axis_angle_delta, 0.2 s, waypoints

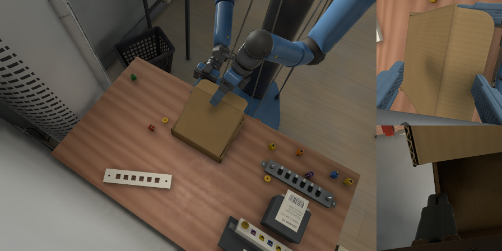R 467 -92 129, 99 10 2, -10 99 -4, 2. L 459 13 212, 36 -20 -91, -93 -6 -35, 94. Base. Camera 875 191 944, -32 -25 -92, -60 80 -1

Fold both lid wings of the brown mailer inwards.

right position: 0.1 -0.1 -0.3; rotation: -0.36 0.93 -0.09 1.5; gripper: 0.0
left position: 0.3 -0.2 -0.1; rotation: -0.91 0.37 0.21 2.0
base: 0.0 0.0 0.0
